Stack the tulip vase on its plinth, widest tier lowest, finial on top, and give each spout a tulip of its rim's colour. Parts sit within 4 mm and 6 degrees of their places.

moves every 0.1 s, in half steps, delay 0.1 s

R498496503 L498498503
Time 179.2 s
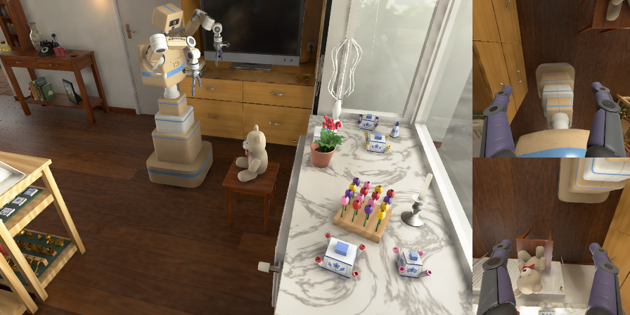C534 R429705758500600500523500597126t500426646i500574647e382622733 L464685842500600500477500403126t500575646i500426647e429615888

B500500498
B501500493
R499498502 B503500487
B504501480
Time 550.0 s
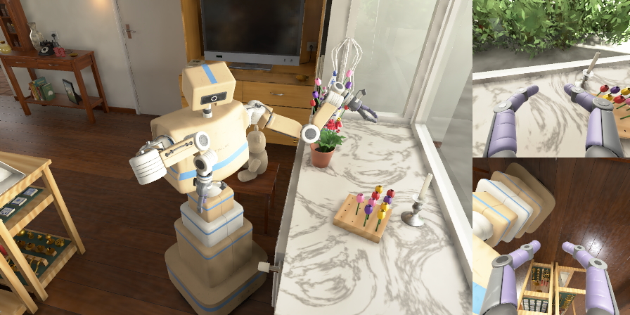C534 R461718487486599507482505402036t500473646i500526647e427642451 L668687600576548457453495412041t500529646i500471647e585699593

L498552405503538499500
L493550405503538499500
L487552403503538499500
L482552407501536498500
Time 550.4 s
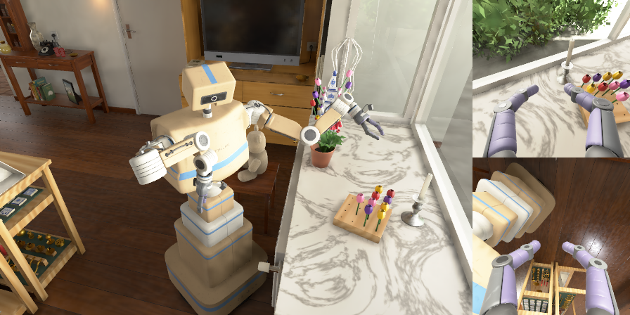C534 R461718487486599508482505402036t500473646i500526647e427642451 L668699579561550439431497428041t500529646i500471647e583697583

L477554408499536497500
L476554410498536496500
L474554411498534496500
L472556415498532496500
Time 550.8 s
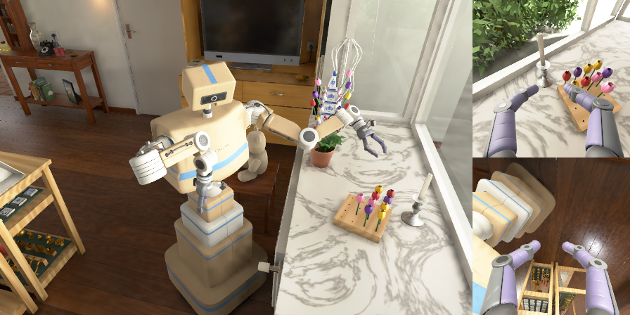C534 R461718487486599508482505402036t500473646i500526647e427642451 L664711559544549425414498449041t500529646i500471647e580697576

L473552425498526496500
L477548440498520496500
L484542456499514497500
L489532469498510499500
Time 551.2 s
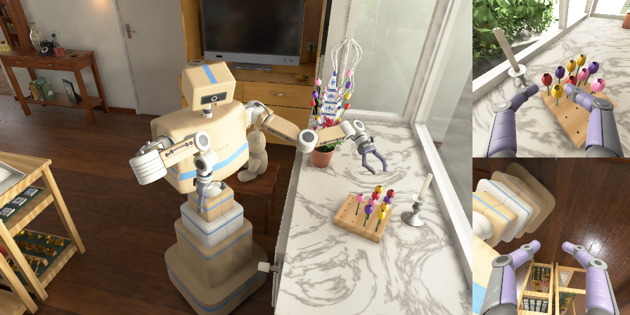C534 R461718487486599508482505402036t500473646i500526647e427642451 L659723543529546416406500467041t500529646i500471647e578697572

L493522481
L497510493
L497502498
hold
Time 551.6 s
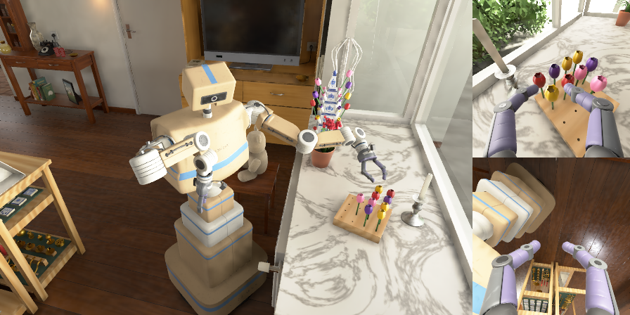C534 R461718487486599508482505402036t500473646i500526647e427642451 L658729538525546415404500472041t500529646i500471647e578698572

hold
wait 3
L498516496
L499536490501500498500
L502542487
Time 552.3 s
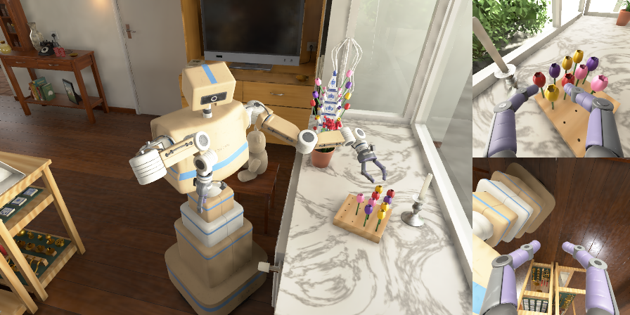C534 R461718487486599508482505402036t500473646i500526647e427642451 L658730537525546415404500471041t500529646i500471647e578698572

L502538487
L500530488
L499524490
L498512496
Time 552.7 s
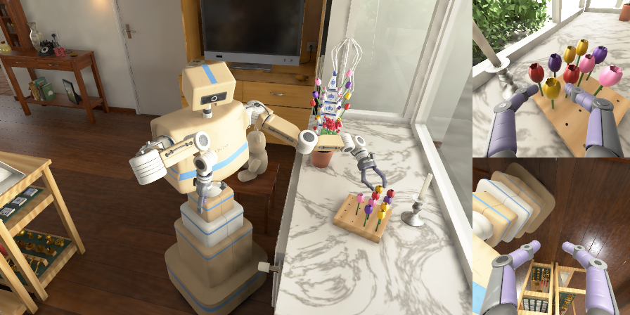C534 R461718487486599508482505402036t500473646i500526647e427642451 L659739534525546415404501472041t500529646i500471647e578700574

hold
L497496501
hold
hold
hold
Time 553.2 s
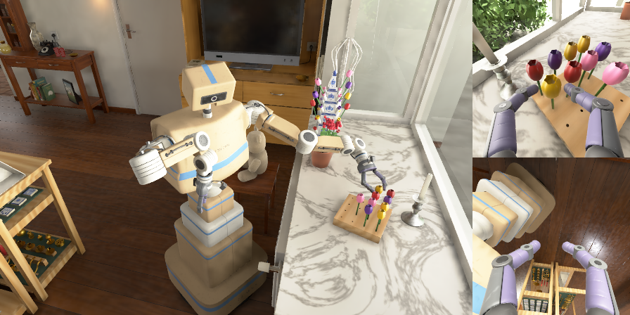C534 R461718487486599508482505402036t500473646i500526647e427642451 L659741534526546415404501471041t500529646i500471647e578700575

hold
hold
L494496501
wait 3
Lt500496500i500505500
hold
Lt500496500i500505500
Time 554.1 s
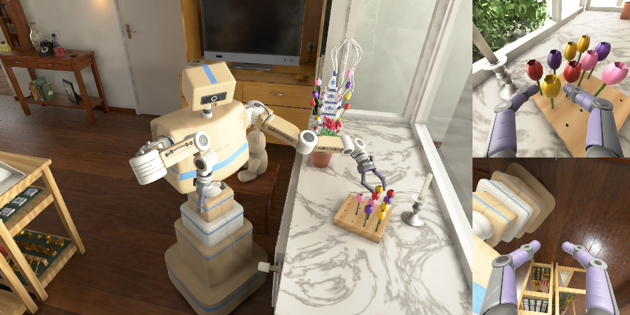C534 R461718487486599508482505402036t500473646i500526647e427642451 L659741534526546415404501471038t500527646i500473647e578700575

Lt500496500i500505500
Lt500496500i500505500
Lt500496500i500505500
Lt500499500i500502499
Lt500495498i500508497
